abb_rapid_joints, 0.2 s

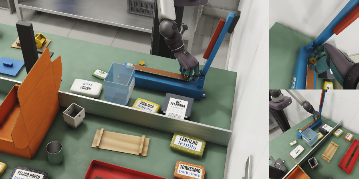R joints 26 52 26 87 29 30 -90, 621 28 924, 1 1 -100, 59 81 1, 30, tips 15 24 124, 24 69 126, 7 69 125, -10 40 66, -22 39 59. Torso joints 740. Base. Camera 1840 -242 2055, -70 2 -71, 0 100 4
MoveAbsJ [25.8,52.5,25.7,86.9,28.8,29.9,-90.1], vmax, fine, tool0;
g_MoveTo 30.0;
Set_thumb [14.9,24.2,124.4];
Set_index [23.5,69.3,125.6];
Set_middle [6.5,69.1,125.2];
Set_ring [-9.8,40.2,65.7];
Set_little [-21.6,39.5,59.4];
Set_torso [740.5];
Set_base [0.0,0.0,0.0];

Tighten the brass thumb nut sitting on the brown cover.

MoveAbsJ [24.3,61.8,27.9,68.3,15.3,60.0,-106.9], vmax, fine, tool0;
g_MoveTo 29.9;
Set_thumb [14.8,24.7,124.3];
Set_index [23.5,69.2,125.6];
Set_middle [6.7,69.6,125.3];
Set_ring [-9.9,40.3,65.9];
Set_little [-21.4,39.5,59.5];
Set_base [0.1,-0.1,0.0];
